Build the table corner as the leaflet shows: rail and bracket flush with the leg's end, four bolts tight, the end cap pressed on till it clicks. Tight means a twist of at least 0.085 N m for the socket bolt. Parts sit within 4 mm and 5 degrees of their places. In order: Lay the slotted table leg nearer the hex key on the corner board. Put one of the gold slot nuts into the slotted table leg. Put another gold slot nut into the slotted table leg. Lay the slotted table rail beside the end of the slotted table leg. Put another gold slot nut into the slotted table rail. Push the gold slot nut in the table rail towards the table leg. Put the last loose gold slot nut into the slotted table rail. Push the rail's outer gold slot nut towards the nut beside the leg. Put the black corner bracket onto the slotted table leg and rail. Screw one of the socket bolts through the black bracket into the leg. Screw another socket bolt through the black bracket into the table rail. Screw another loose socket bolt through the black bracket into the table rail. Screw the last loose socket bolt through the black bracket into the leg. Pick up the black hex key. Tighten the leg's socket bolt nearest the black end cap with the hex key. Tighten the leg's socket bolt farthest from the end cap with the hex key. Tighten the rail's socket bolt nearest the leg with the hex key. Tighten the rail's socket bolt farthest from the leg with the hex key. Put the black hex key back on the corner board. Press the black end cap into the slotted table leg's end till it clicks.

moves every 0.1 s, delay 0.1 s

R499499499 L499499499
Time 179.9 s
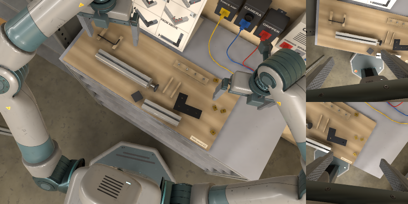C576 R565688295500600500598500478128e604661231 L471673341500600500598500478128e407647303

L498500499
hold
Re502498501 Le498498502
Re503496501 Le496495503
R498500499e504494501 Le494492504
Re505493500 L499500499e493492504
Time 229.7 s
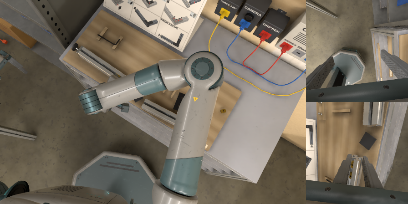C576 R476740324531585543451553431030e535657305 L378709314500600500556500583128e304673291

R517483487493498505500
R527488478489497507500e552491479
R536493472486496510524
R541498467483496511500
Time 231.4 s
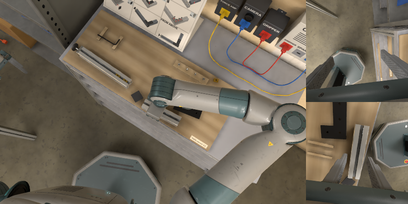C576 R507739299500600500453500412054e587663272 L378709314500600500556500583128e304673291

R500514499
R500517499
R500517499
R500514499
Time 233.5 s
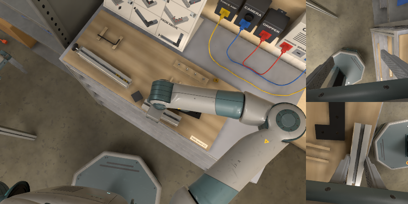C576 R507746299500600500453500412038e587667273 L378709314500600500556500583128e304673291

R499462503500496500500e497478499
R495464511500490500500e491479505
R490474521500482500500e486484512
R486486532500473500500
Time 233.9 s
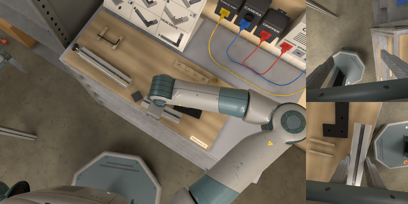C576 R506735301500600500459500409038e585660274 L378709313500600500556500583128e304673290

R483493541500466500500
R481498545500462500500
R479499547501461500500
R479498547501460500500
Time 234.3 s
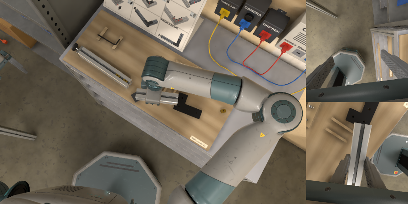C576 R501733315500600499497499400038e577661283 L378709314500600500556500583128e304673291

R480498547501460500500e469504526
R480498547501460500500e468504525
R480499547501460500500e467504524
R480499546501461500500e466505523
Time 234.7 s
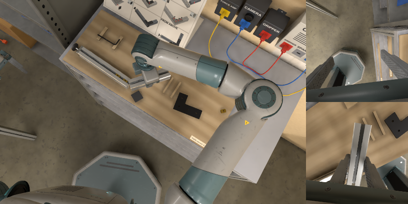C576 R494733332500600499543499410038e566663291 L378709314500600500556500583128e304673290

R482499543501463500500
R485503536502470500500
R489509527502477500500
R494520515501486500500
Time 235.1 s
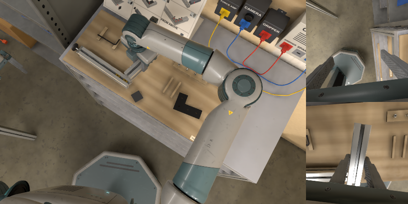C576 R488734346500600499576499435038e556665298 L378709314500600500556500583128e304673290

R498529506
R500530501
R501524499
R501514499
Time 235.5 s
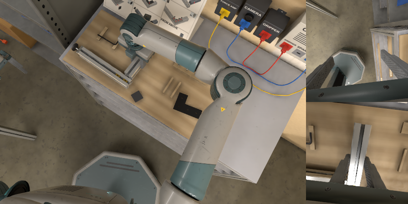C576 R486744349500600499581499442038e555671299 L378709314500600500556500583128e304673291

hold
hold
hold
R500499498
R500500497
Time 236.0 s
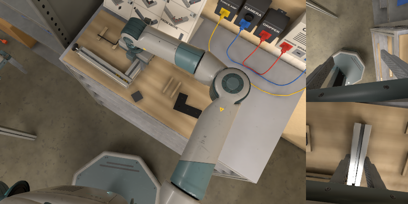C576 R486746349500600500581499442038e555672299 L378709314500600500556500583128e304673290

R500501497
R500500497
R500499498
hold
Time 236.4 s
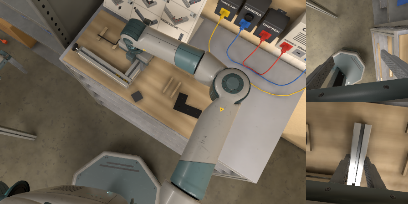C576 R486747349500600500581500442038e555672299 L378709314500600500556500583128e304673290

hold
R500500499500500500516
hold
hold
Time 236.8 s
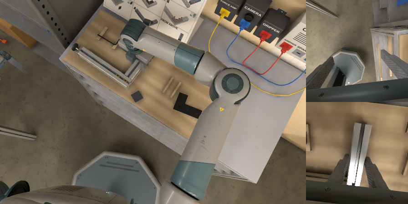C576 R486747348501600500581499442054e555672299 L378709314500600500556500583128e304673290

hold
R501498499
R501493499
R501486499
R501480499
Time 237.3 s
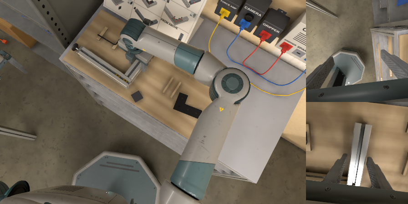C576 R486746349500600500581500442054e555671299 L378709314500600500556500583128e304673290

R502477498
R506478496500501500500
R512481493501502500500
R525488486501505500500
